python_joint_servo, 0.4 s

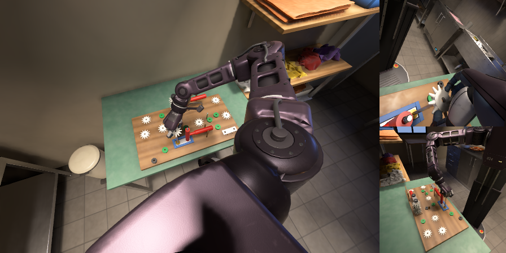R joints 73 62 -107 110 110 -46 -75, 351 -167 158, 0 0 -100, -24 97 0, 24, tips 13 14 90, 13 65 91, 5 36 58, -8 34 51, -18 34 46. Torso joints 809. Base. Head -39 62. Camera 101 -44 711, 37 -30 -88, -64 -77 0
arm.servo_j([1.270, 1.088, -1.860, 1.914, 1.923, -0.800, -1.305])
arm.gripper.move(0.024)
arm.move_thumb(0.013, 0.014, 0.090)
arm.move_index(0.013, 0.065, 0.091)
arm.move_middle(0.005, 0.036, 0.058)
arm.move_ring(-0.008, 0.034, 0.051)
arm.move_little(-0.018, 0.034, 0.046)
torso.move(0.809)
base.move(0.000, 0.000, 0.000)
head.move(-0.688, 1.075)

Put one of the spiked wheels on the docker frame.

arm.servo_j([1.249, 1.078, -1.860, 1.893, 1.923, -0.788, -1.322])
arm.gripper.move(0.022)
arm.move_thumb(0.013, 0.015, 0.090)
arm.move_index(0.013, 0.063, 0.091)
arm.move_middle(0.005, 0.036, 0.057)
arm.move_ring(-0.008, 0.035, 0.051)
arm.move_little(-0.018, 0.034, 0.047)
